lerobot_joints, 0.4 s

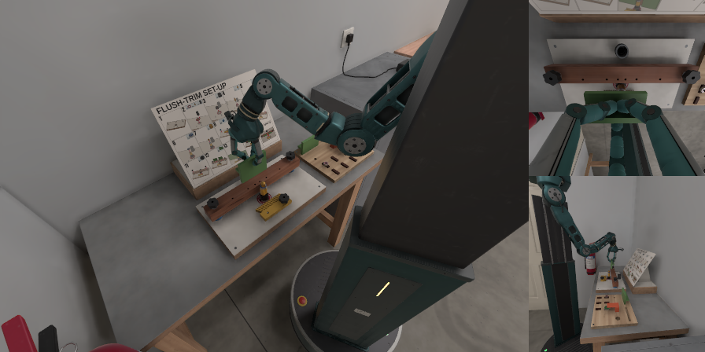R joints -91 21 101 19 -89 157, 31 442 195, -2 -6 -100, 50 -86 4, 6, tips 0 -8 149, 6 4 152, -16 9 152. Torso joints 828. Base. Camera -474 179 709, 63 28 -72, 36 -93 -5
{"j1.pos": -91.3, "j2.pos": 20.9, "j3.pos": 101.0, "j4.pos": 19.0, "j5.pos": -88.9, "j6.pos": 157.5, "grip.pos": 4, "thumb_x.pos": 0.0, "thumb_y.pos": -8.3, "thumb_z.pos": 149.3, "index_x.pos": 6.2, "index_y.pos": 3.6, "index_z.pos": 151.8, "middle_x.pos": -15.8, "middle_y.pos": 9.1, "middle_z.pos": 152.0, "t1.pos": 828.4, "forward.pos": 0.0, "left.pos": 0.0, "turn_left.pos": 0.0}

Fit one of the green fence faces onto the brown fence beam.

{"j1.pos": -98.2, "j2.pos": 22.5, "j3.pos": 89.3, "j4.pos": 15.9, "j5.pos": -77.0, "j6.pos": 160.4, "grip.pos": 0, "thumb_x.pos": 0.0, "thumb_y.pos": -1.0, "thumb_z.pos": 144.9, "index_x.pos": -10.8, "index_y.pos": -6.3, "index_z.pos": 139.9, "middle_x.pos": 3.1, "middle_y.pos": -1.8, "middle_z.pos": 141.1, "t1.pos": 828.4, "forward.pos": -0.2, "left.pos": 0.0, "turn_left.pos": 0.0}
